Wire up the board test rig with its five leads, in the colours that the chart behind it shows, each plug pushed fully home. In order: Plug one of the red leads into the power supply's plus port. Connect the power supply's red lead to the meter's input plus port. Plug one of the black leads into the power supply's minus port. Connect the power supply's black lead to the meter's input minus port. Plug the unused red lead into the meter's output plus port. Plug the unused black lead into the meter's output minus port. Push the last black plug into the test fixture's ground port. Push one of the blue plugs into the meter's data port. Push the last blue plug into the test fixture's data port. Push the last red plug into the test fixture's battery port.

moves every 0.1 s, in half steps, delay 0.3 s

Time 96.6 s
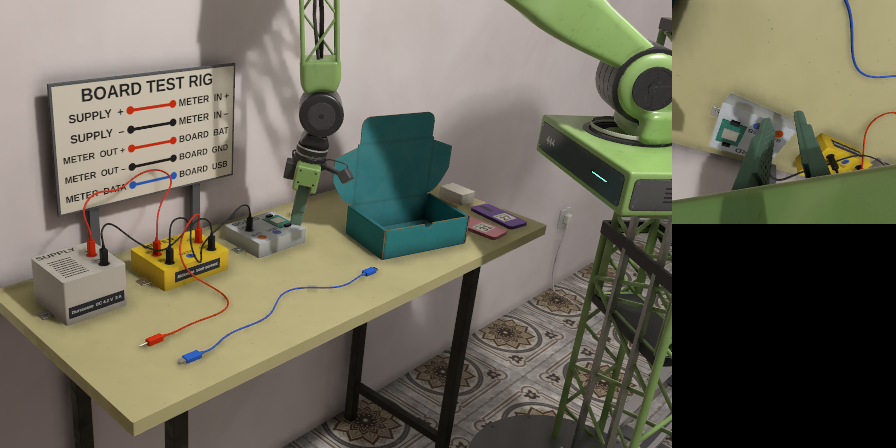C523 R493654602491600499503499400027e502476602

R540500480508478471500
R540500480510478470500
R537500480510478470500
R533502482511478472500
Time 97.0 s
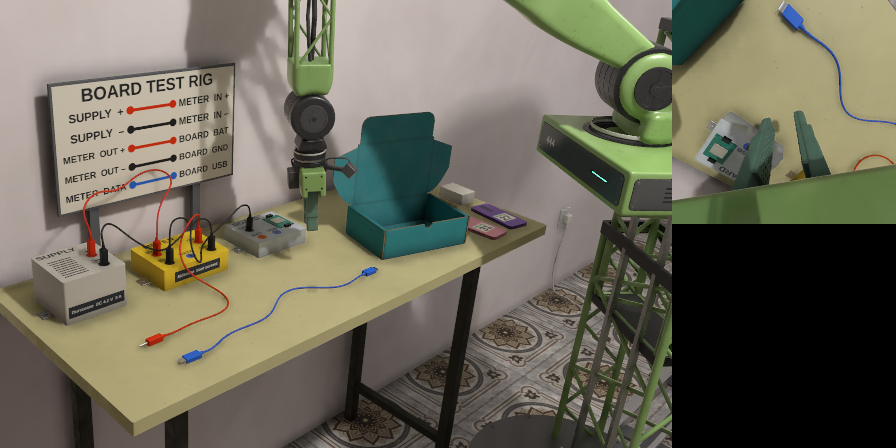C523 R501655597511599502518500402027e501477596

R535502484512478474500
R533502485512478474500
R530500484513476476500
R530502484515476475500
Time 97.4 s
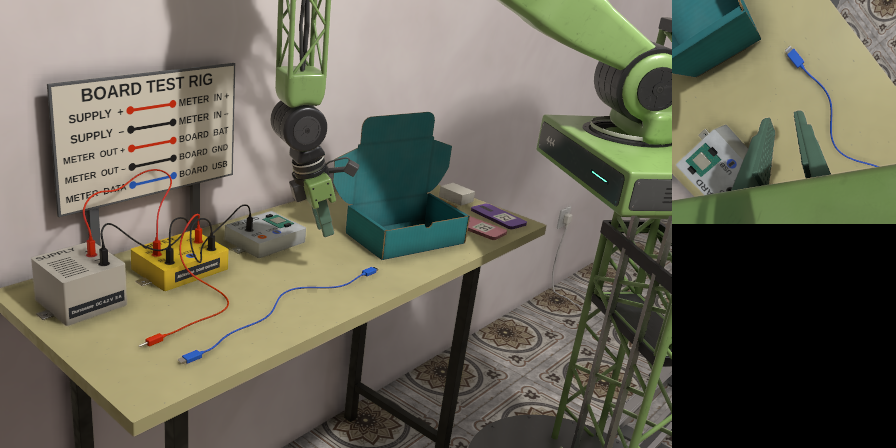C523 R509655593530594513534502406027e500480586

R531504486518478475500
R528506488518478475500
R527508491516478476500
R527514491518478475500
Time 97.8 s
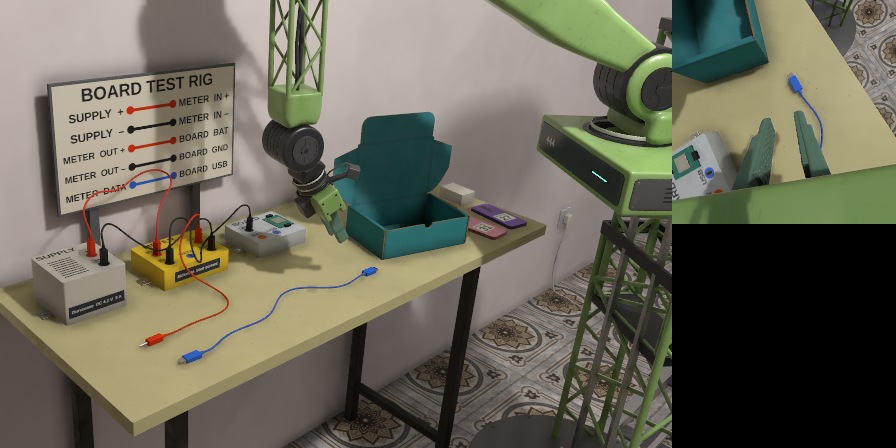C523 R517655589545584531553503415027e497488570

R527522495518480475500
R530536503515484479500
R531542512513490483500
R520528509507496489500
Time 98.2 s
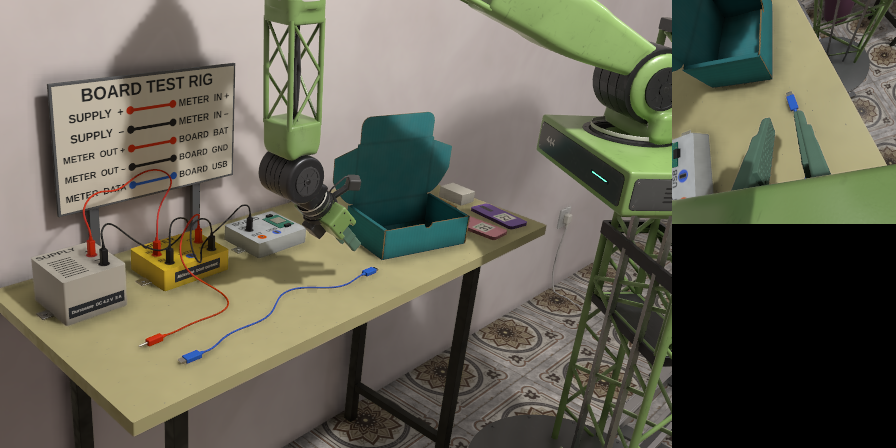C523 R522657587552571547565502424027e496497559

R505510501
R500500500
hold
R501502502
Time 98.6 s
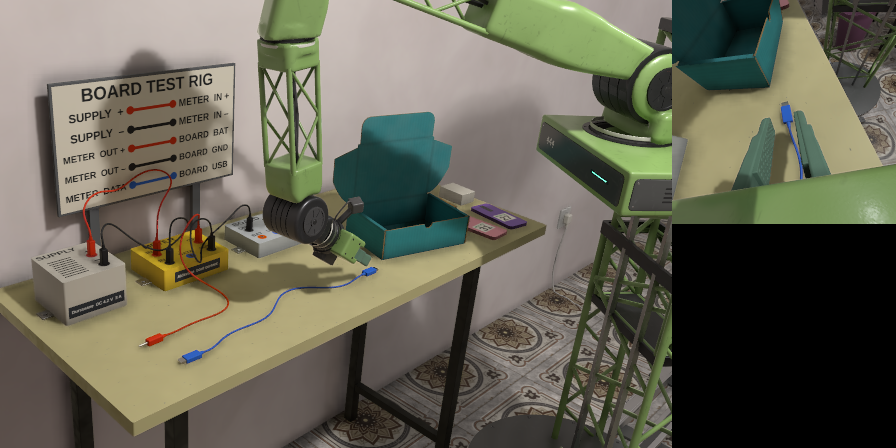C523 R528664589557559557571500430027e492511552

R511512510
R520524521
R522528521
R519526519500502500500
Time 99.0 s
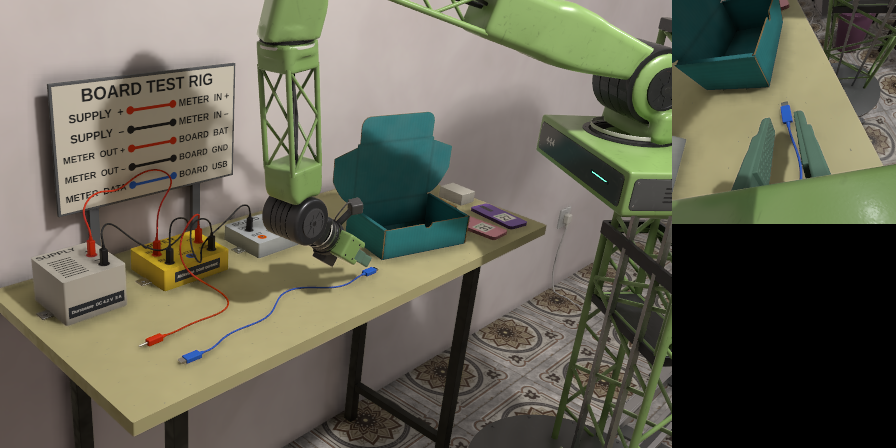C523 R528665589557559557571500430027e492511552

R516524514
R511520510500500500474
R506512506
R501506502
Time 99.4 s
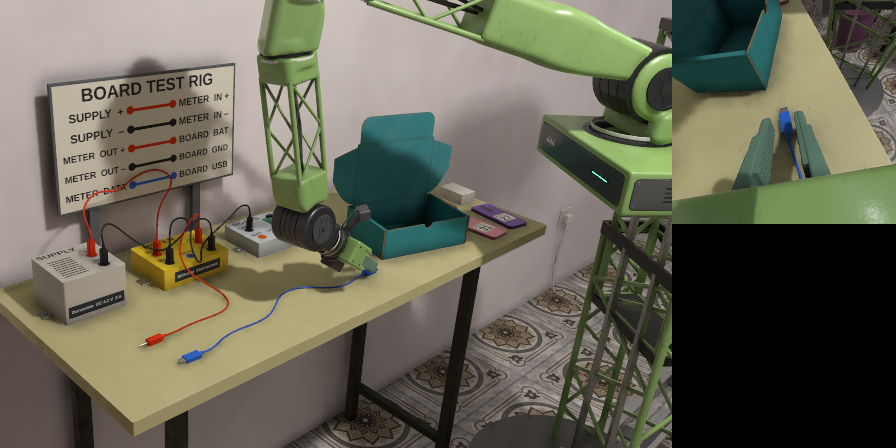C523 R532670593557559557571500429027e489517555

hold
hold
R497478499498500504500
R491452496494500509500
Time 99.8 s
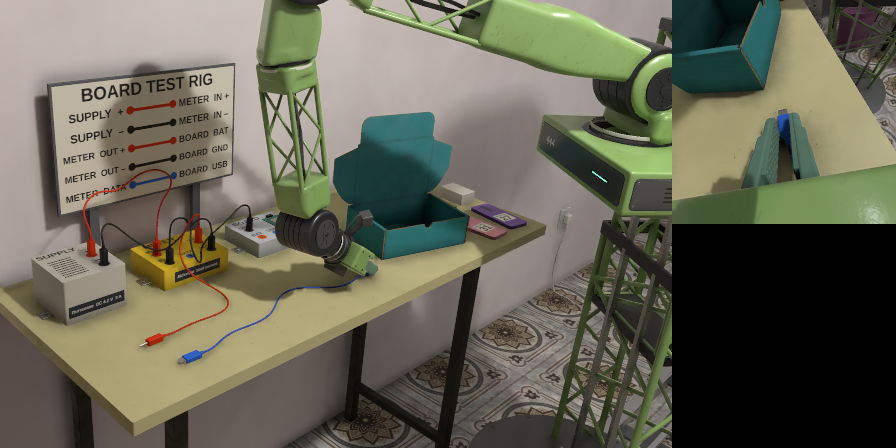C523 R533673594557559557571500429015e488520556

R479440492485500518500
R467444488480500524500
R458456486476500526500
R455470483473500526500
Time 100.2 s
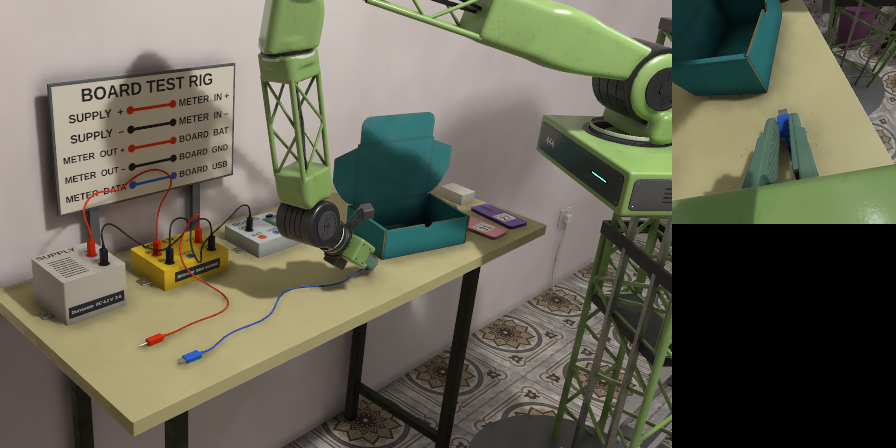C523 R533668594555562556571501429014e490513557

R449480482473500526500
R446486481474500527500
R440490478474500527500
R434492477472500527500
